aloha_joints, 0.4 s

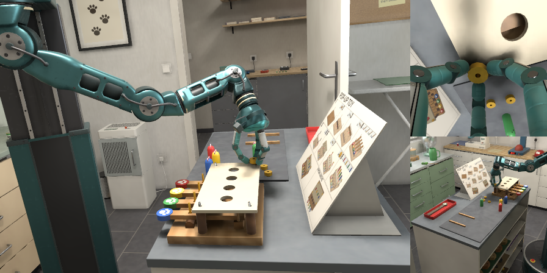R joints -89 52 54 -39 -93 -110, 161 567 114, 0 0 -100, -98 -21 0, 26, tips 0 -23 151, 18 10 152, -17 10 152. Torso joints 679. Base. Camera 1018 177 466, -92 27 -28, 30 95 -10
[-1.547, 0.903, 0.936, -0.672, -1.629, -1.918, 0.17, 0.000, -0.023, 0.151, 0.018, 0.010, 0.152, -0.017, 0.010, 0.152, 0.679, 0.000, 0.000, 0.000]

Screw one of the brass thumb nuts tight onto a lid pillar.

[-1.477, 0.737, 1.274, -0.269, -1.366, -2.757, 0.13, 0.000, -0.020, 0.152, 0.015, 0.009, 0.153, -0.015, 0.009, 0.153, 0.679, 0.000, 0.000, 0.000]
